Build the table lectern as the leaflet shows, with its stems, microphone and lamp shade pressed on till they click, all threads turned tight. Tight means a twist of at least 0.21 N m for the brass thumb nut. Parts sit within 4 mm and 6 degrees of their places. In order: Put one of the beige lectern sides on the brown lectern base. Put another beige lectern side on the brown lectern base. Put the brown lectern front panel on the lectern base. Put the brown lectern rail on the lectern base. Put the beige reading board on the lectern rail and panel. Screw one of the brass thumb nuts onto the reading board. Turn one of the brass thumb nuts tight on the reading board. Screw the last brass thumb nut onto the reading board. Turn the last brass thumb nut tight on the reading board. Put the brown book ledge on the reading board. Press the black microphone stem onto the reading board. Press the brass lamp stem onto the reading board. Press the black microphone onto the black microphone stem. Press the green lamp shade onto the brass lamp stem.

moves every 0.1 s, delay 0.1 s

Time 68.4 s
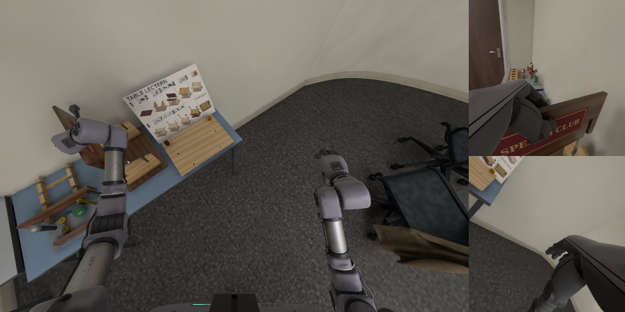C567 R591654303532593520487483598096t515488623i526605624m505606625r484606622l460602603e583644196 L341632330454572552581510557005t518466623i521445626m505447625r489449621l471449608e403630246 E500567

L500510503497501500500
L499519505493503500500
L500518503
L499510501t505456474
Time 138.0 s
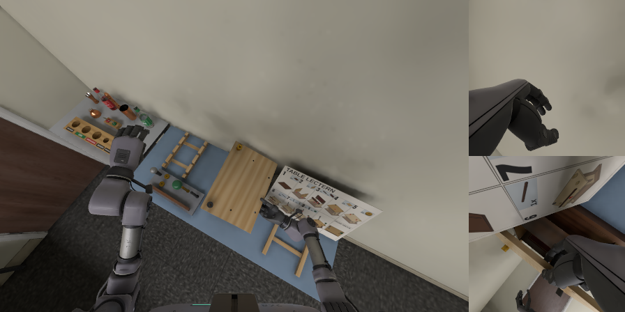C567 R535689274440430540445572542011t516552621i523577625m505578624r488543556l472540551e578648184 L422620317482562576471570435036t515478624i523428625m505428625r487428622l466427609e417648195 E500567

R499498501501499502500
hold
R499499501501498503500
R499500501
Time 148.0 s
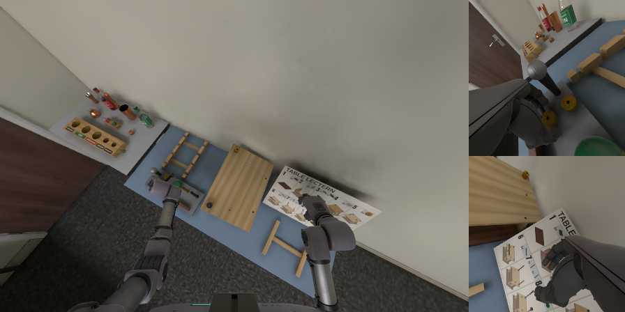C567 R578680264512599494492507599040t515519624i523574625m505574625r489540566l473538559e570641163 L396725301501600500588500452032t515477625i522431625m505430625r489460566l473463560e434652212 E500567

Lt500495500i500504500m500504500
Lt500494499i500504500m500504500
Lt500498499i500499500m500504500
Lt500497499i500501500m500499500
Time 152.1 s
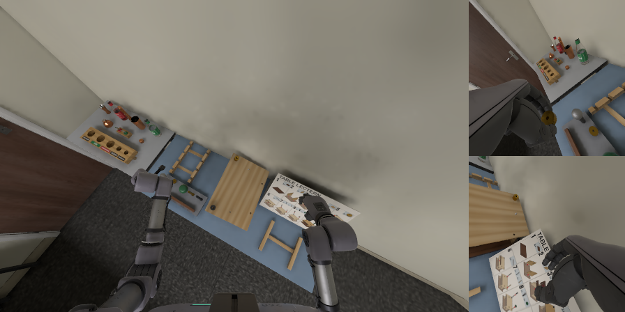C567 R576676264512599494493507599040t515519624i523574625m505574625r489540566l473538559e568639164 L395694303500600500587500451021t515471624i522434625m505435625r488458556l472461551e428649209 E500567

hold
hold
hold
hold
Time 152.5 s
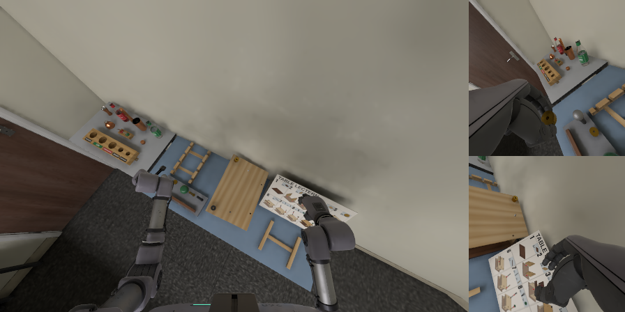C567 R577681265512599494492507599040t515519624i523574625m505574625r489540566l473538559e569642164 L395698302500600500588500452021t515471624i522434625m505435625r488458556l472461551e429653209 E500567

hold
B499500498
B496500492
L500500500 B491500483
B486500473
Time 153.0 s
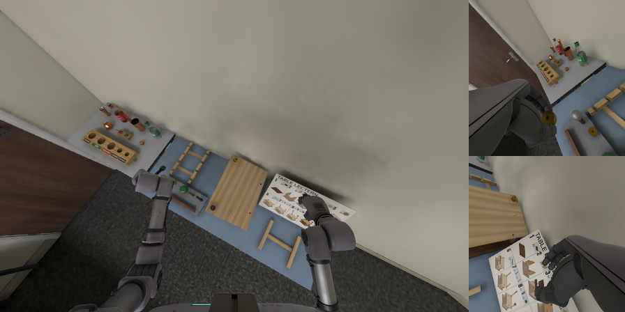C566 R577682263512599494493507600040t515519624i523574625m505574625r489540566l473538559e568643163 L396700303500600500587500451021t515471624i522434625m505435625r488458556l472461551e429654209 E500567

Lt505469487r500499499l500499499 B482500464
B478500457
B474500448
B471500442
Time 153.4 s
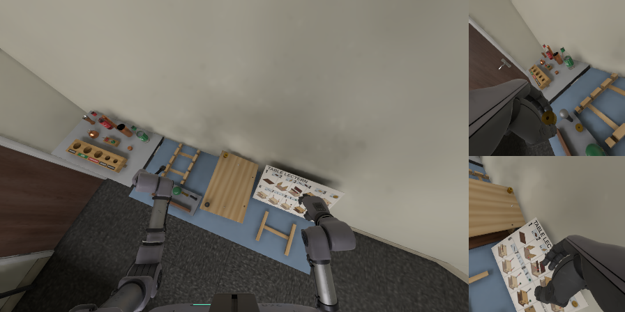C567 R578680256512599493495507600040t515519624i523574625m505574625r489540566l473538559e567641156 L397698300500600500586500449021t515471624i522434625m505435625r488457555l472460550e429652205 E500567

B468500435
B465501431
B462501426
B461501423
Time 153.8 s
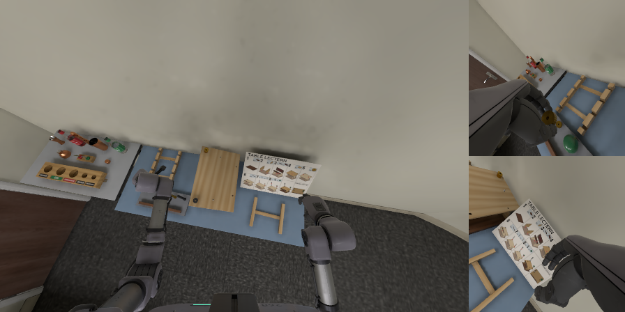C567 R580680257511599493497507600040t515519624i523574625m505574625r489540566l473538559e567641157 L400697304500600500585500448021t515471624i522434625m505435625r488457555l472460550e430652209 E500567

B460502419
B459502417
B458502416
B458502416
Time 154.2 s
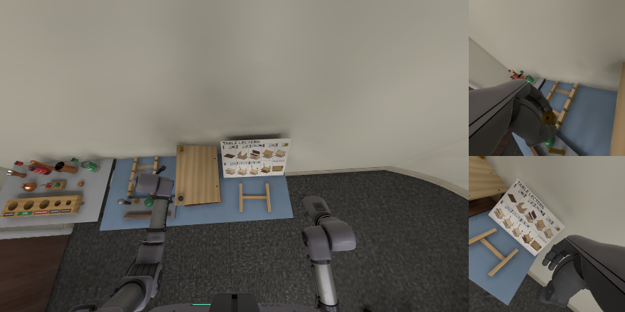C567 R578680259511599493495507600040t515519624i523574625m505574625r489540566l473538559e568640163 L398697302500600500586500449021t515471624i522434625m505435625r488457555l472460550e429651208 E500567

B460501421
B461501423
B462501426
B465501431
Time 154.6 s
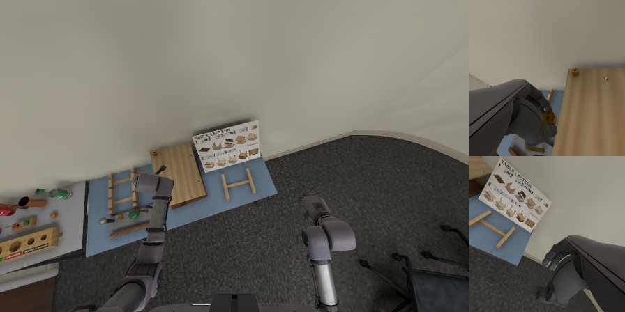C568 R586676256512599493496507600040t515519624i523574625m505574625r489540566l473538559e574637156 L406694301500600500586500448021t515471624i522434625m505435625r488457555l472460550e436648207 E500567

B469501436
B472501443
B475500450
B478500456
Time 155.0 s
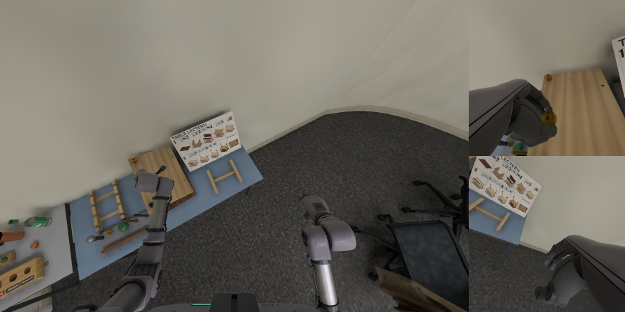C566 R579682261512599494494507600040t515519624i523574625m505574625r489540566l473538559e570643163 L398700303500600500587500450021t515471624i522434625m505435625r488457555l472460550e430654209 E500567

B482500465
B487500474
B492499483
B496499492
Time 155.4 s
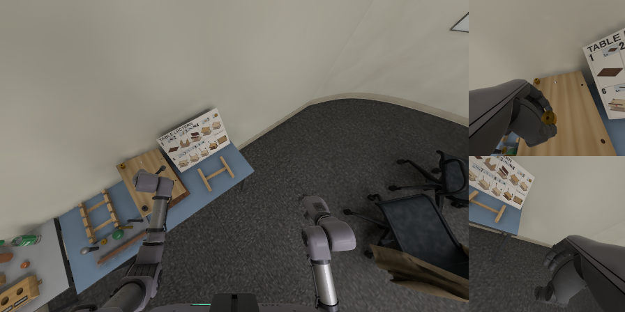C568 R578685262512599494493507599040t515519624i523574625m505574625r489540566l473538559e570645163 L397702301500600500587500451021t515471624i522434625m505435625r488457555l472460550e430656208 E500567

hold
hold
hold
Lt504469488i498519493
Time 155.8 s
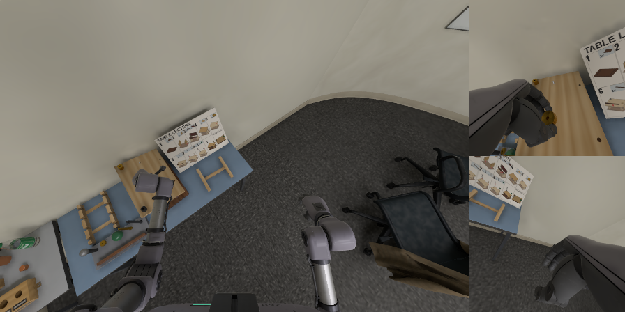C567 R578685263512599494492507599040t515519624i523574625m505574625r489540566l473538559e570646163 L396702301500600500588500452021t515471624i522434625m505435625r488457555l472460550e430656208 E500567

hold
hold
L502503496500493502500
L503507491500485505500
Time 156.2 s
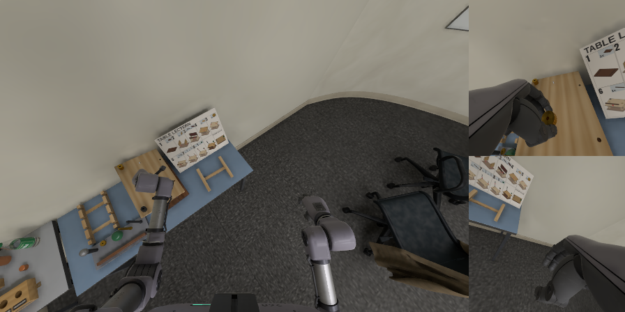C567 R578685263512599494492507599040t515519624i523574625m505574625r489540566l473538559e570646163 L396702301500600500588500453021t515472624i522435625m505436624r488457555l472460550e430656208 E500567

L506510487500478507500
L506512485499474508500
L507513483498471509500
L508513483497469510500
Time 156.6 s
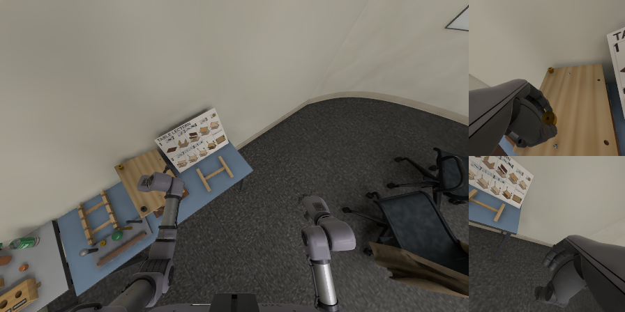C567 R578685263512599494492507599040t515519624i523574625m505574625r489540566l473538559e570646163 L398707295490599498598510485021t515472624i522435625m505436624r488457555l472460550e439657211 E500567

L508515483497469510500
L507516484496471509500
L503516487496480506500
L500515493498491503500
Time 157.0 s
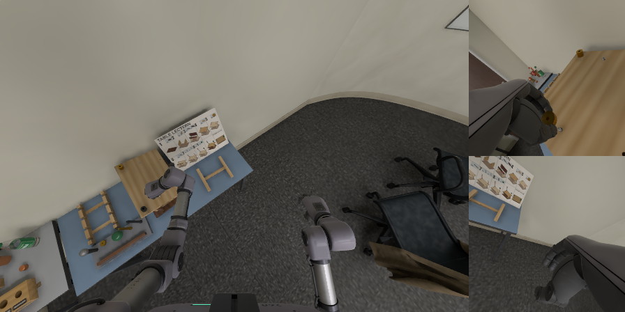C567 R578685263512599494492507599040t515519624i523574625m505574625r489540566l473538559e570646163 L401713288480597486594523526021t515472624i522435625m505436624r488457555l472460550e446656220 E500567

L498512496
L498509498500499500500
hold
L499501500
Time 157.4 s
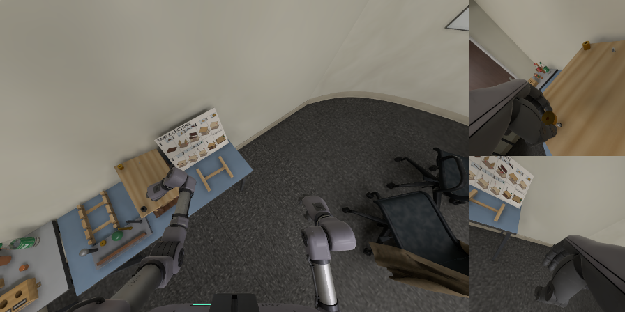C567 R578685263512599494492507599040t515519624i523574625m505574625r489540566l473538559e570646163 L400718286479596485592525531021t515472624i522435625m505436624r488457555l472460550e446656224 E500567

hold
hold
L499506499
L497511498500501500500
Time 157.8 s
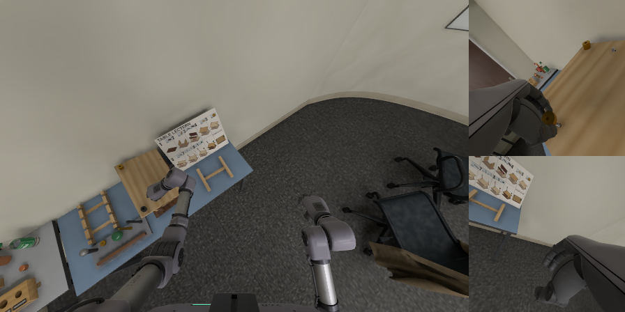C567 R578685263512599494492507599040t515519624i523574625m505574625r489540566l473538559e570646163 L400718286479597485592525531021t515472624i522435625m505436624r488457555l472460550e446656223 E500567

L496511498
L497509498
L499507499
L499505499
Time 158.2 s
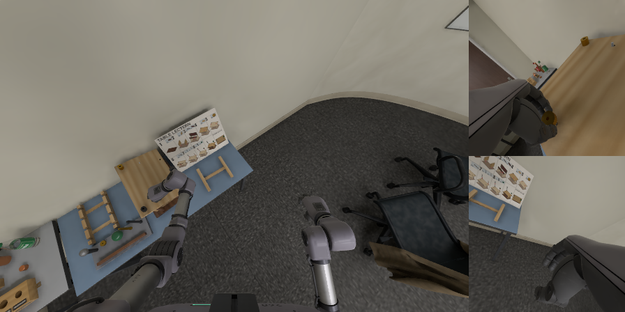C567 R578685263512599494492507599040t515519624i523574625m505574625r489540566l473538559e570646163 L398723285479596485592525530021t515472624i522435625m505436624r488457555l472460550e445656224 E500567

L499503500499504499500
L499503500498508499500
L499504499497513498500
L500505499497515497500
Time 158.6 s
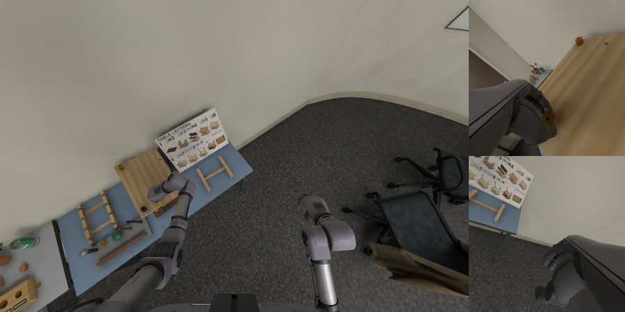C567 R578685263512599494492507599040t515519624i523574625m505574625r489540566l473538559e570646163 L398725285479596484594525522021t515472624i522435625m505436624r488457555l472460550e445656223 E500567

L500503499498510498500
hold
hold
L500501500500502499500t503470488i499517494m500515493
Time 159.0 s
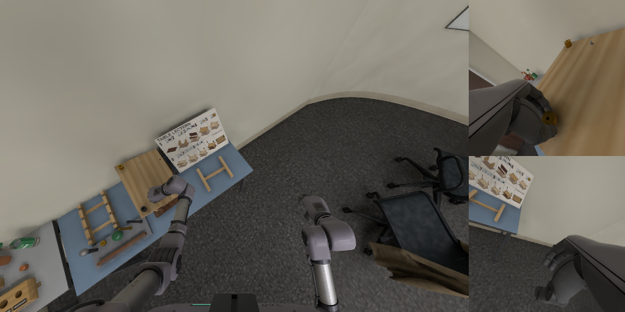C567 R578685263512599494492507599040t515519624i523574625m505574625r489540566l473538559e570646163 L398726284479597484597523510021t515472624i522435625m505436624r488457555l472460550e445657219 E500567

L500502500498506498500t502473490i499515495m500513494
L500502500496517497500t502476492i499514496m500512495
L501502500494529495500t503478493i499513496m500511495
L501502498491542492500t504479493i499512496
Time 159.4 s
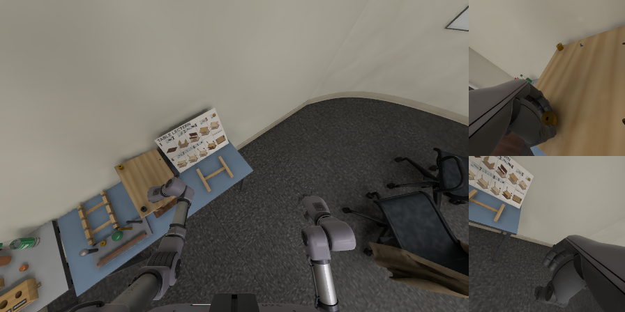C567 R578685263512599494492507599040t515519624i523574625m505574625r489540566l473538559e570646163 L398726285480597484598519492022t513472624i522435625m505435625r488457555l472460550e444657215 E500567

L500502499489551491500t504480494
L501502499489555491500i499511496m500510496
L501502499489556490500t503480495i499510497
L501502498489556490500t503480494
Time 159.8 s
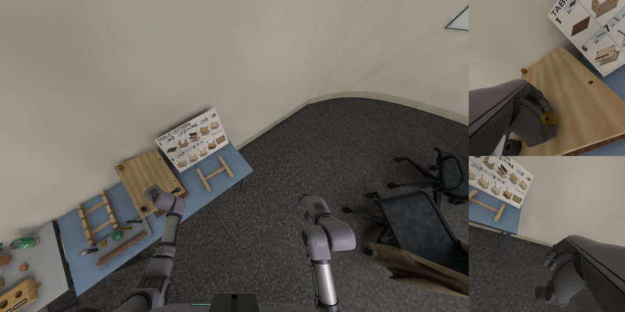C567 R578685263512599494492507599040t515519624i523574625m505574625r489540566l473538559e570646163 L398726284480597483559498420022t514473624i522436624m505436624r488457555l472460550e434656195 E500567

L500501498489555490500t503481495m500509497
L500502498489555490500
L500502499488556490500
L500502499488557490500
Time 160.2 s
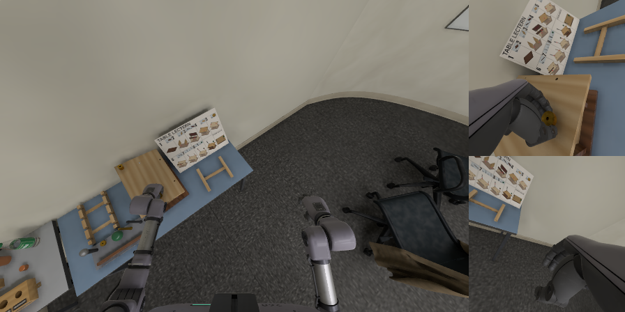C567 R578685263512599494492507599040t515519624i523574625m505574625r489540566l473538559e570646163 L398726284479596483482479404022t515473625i522435625m505436624r488457555l472460550e417652193 E500567

L500502498488557489500
L500501498488557489500
L500501499488557489500
L500501499487556489500
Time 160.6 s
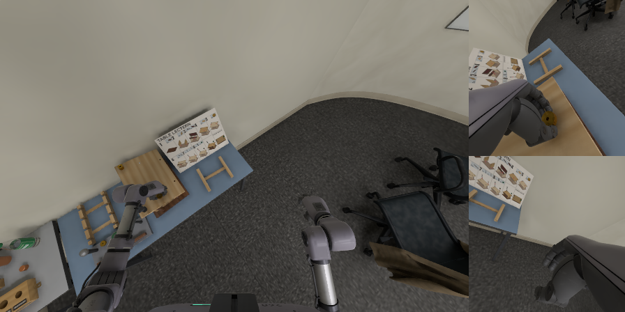C567 R578685263512599494492507599040t515519624i523574625m505574625r489540566l473538559e570646163 L398726284479596485416474453022t515473625i522435625m505436624r488457555l472460550e407648210 E500567

L500501499487557489500
L500501499487556490500
L500501499487556491500
L500501499487556491500t500481494m500508497
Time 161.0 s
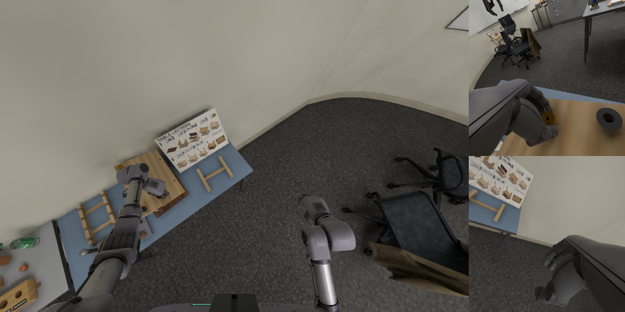C567 R578685263512599494492507599040t515519624i523574625m505574625r489540566l473538559e570646163 L397726284479597485408486536022t516473625i522435625m505436624r488457555l472460550e416646237 E500567

L500501499488554491500
L501500499491537493500
L501500499495516497500
Lt502481495
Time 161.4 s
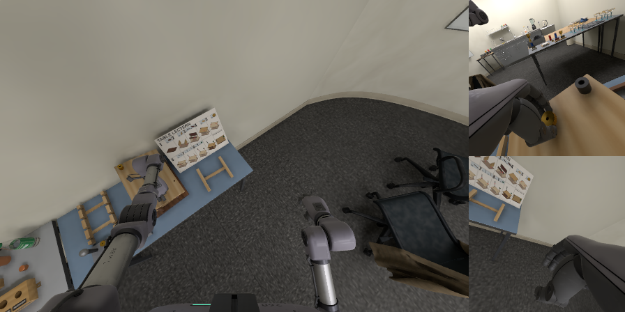C567 R578685263512599494492507599040t515519624i523574625m505574625r489540566l473538559e570646163 L397726284481597484437500577022t514473624i522435625m505436624r488457555l472460550e424641252 E500567

hold
Lt502485496i499508498m500507497
L500501500500498501500t500494499i500503499m500503499
L500501501501495501500t499500500i500499500m500499500
L500501501502493501500t500501500
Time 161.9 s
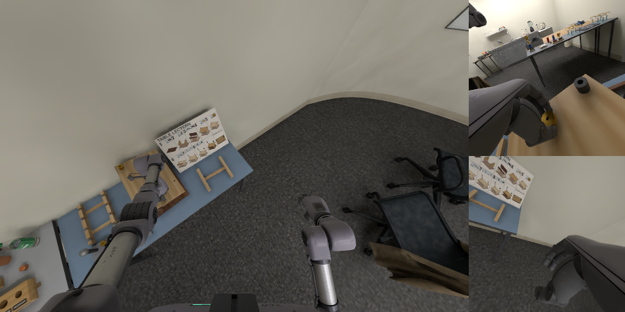C567 R578685263512599494492507599040t515519624i523574625m505574625r489540566l473538559e570646163 L397726284480597484436500577023t514473625i522435625m505435625r488457555l472460550e425640254 E500567

L500500500502492501500i500499500m500499500
L500500500502488502500t500501500
L500500500503482503500t500503500i500498500m500498500
L499500500506474505500t501507500i501493500m500494500r500501503l500501502
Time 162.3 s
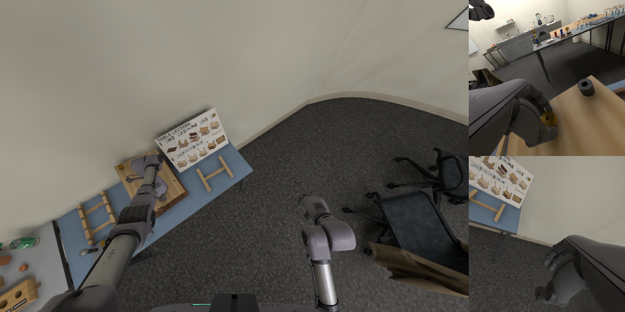C567 R578685263512599494492507599040t515519624i523574625m505574625r489540566l473538559e570646163 L397726285480597484428497569026t514474625i522433625m505434625r488457555l472460550e423641251 E500567

L499501499508466506500t501506500i501492500m500493500r500502506l501502505
L499501498509457507500r500502508l501503506
L499500499511449508500i500499500r500502506l500502505
L500500499512446508500r500501505l500500504
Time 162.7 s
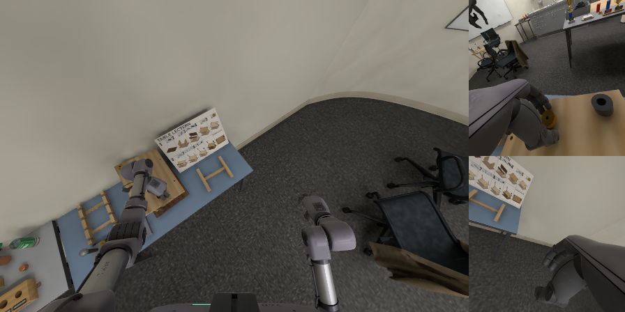C567 R578685263512599494492507599040t515519624i523574625m505574625r489540566l473538559e570646163 L397726285479596484405484527040t515480625i523425625m505427625r489459561l473462555e415646235 E500567

L501500499512445508500
L501500499512446508500l500500502
L500500499512445509500t500499500
L501500499512446509500l500500501
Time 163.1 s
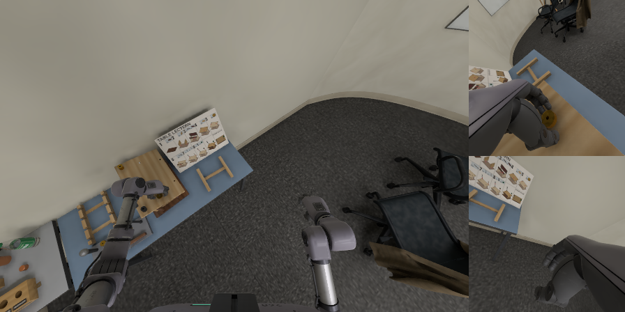C567 R578685263512599494492507599040t515519624i523574625m505574625r489540566l473538559e570646163 L397726284479596483419473448040t515481625i523426625m505426625r489460565l473462559e406648209 E500567

L502500500513445509500
L501500500513446510500
L500501500512445510500
L501501500512445510500
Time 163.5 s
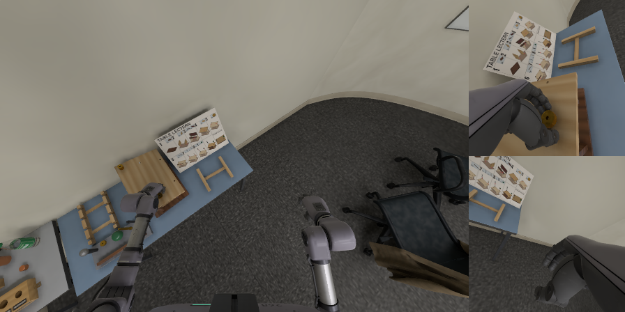C567 R578685263512599494492507599040t515519624i523574625m505574625r489540566l473538559e570646163 L397726284481597483496482402039t515480625i523426625m505426625r489460566l473462560e421653192 E500567

L501500500511446511500
L502500501511446511500
L501501502511446511500
L501500501511445511500
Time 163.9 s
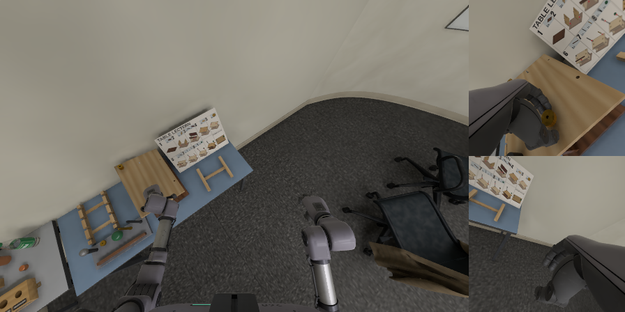C567 R578685263512599494492507599040t515519624i523574625m505574625r489540566l473538559e570646163 L398726284482597484569501428039t515480625i523426625m505426625r489460566l473462560e437657199 E500567

L501500501511445511500
L500500501510446511500
L500499502510446510500
L500499501510446510500
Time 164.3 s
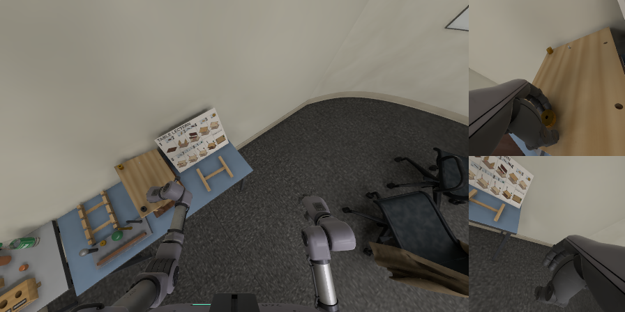C567 R578685263512599494492507599040t515519624i523574625m505574625r489540566l473538559e570646163 L398727284481597485598520502039t515480625i523426625m505426625r489460566l473462560e444657219 E500567

L500499501510446510500
L500499501510445510500
L500498501509447509500
L500498500505465505500
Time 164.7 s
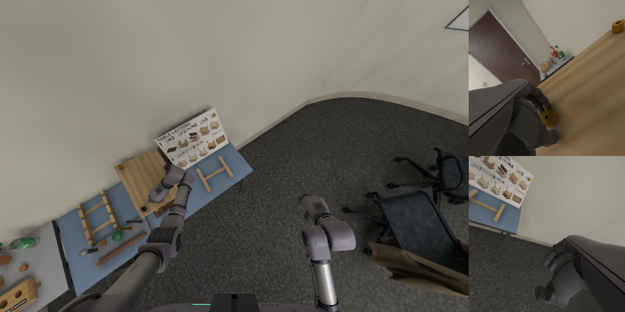C567 R578685263512599494492507599040t515519624i523574625m505574625r489540566l473538559e570646163 L398727285480597485570525567039t515480625i523426625m505426625r489460566l473462560e443651238 E500567

L500498499501486502500
hold
hold
L500500501
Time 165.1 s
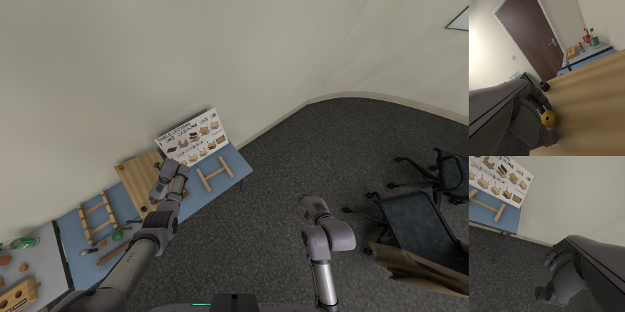C567 R578685263512599494492507599040t515519624i523574625m505574625r489540566l473538559e570646163 L398726284480597484545524586039t515480625i523426625m505426625r489460566l473462560e441647248 E500567

hold
Lt500496500i500502501m500502501
L500500500500502499500t500495500i500504501m500504501
L500500500499504499500t500495500i500504500m500504500
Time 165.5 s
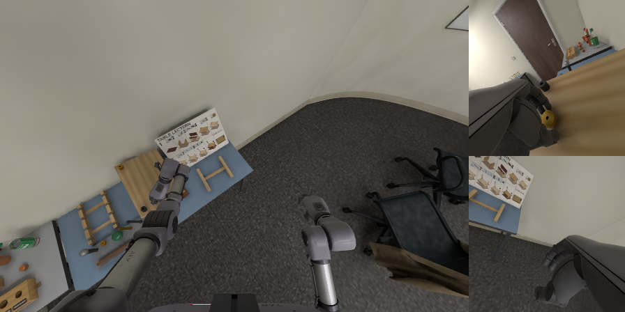C567 R578685263512599494492507599040t515519624i523574625m505574625r489540566l473538559e570646163 L398726284480597483545524586038t515479625i523426625m505427625r489460566l473462560e441646248 E500567

L500501499499505499500t500495500i499507500m500506500
L500501500499505499500t500495500i499507500m500506500
L500500500499505500500t500495500m500505500
L500499501499505499500t500500499i500501500m500506500
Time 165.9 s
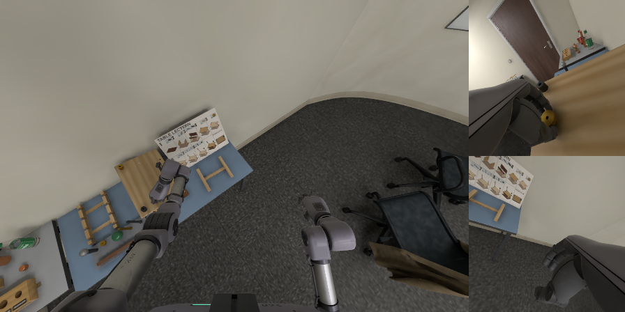C567 R578685263512599494492507599040t515519624i523574625m505574625r489540566l473538559e570646163 L398727284480597484551524583026t515474625i522432626m505433626r489460566l473462560e441648246 E500567

L500500500499506499500t501493498i500506498m500503498
L500500500498512498500t501486496i499510497m500506497r500500498l500500498
L501500500495524496500t501484496i499510497m500506497r500500497
L500500500493537494500l500500497
